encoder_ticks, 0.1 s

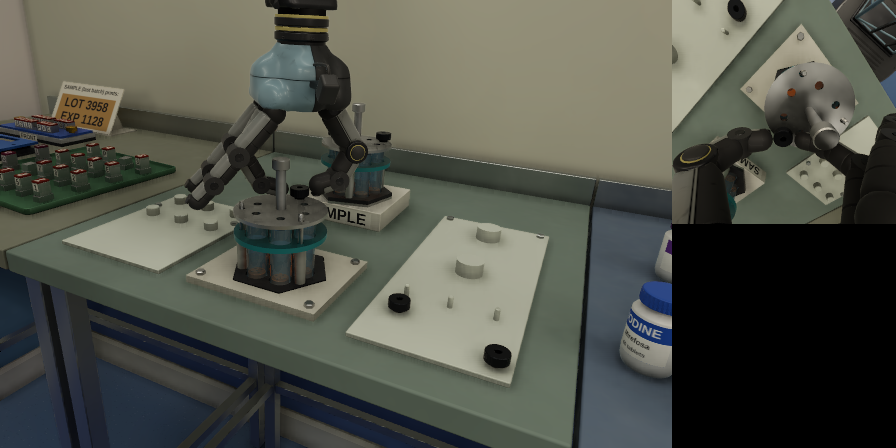R joints 16 77 -21 111 109 21 108, 458 -297 93, 0 0 -100, -51 86 0, 26, tips 0 -26 158, 30 123 159, 0 23 160, -30 121 160. Torso joints 954. Camera -119 -462 295, 91 18 -37, 21 -98 4
2235,2927,1814,3310,3287,2291,3278,26,0,-26,158,30,123,159,0,23,160,-30,121,160,954

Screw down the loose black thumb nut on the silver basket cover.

2239,2927,1817,3310,3287,2288,3287,16,0,-21,158,30,125,157,0,18,160,-30,124,157,954
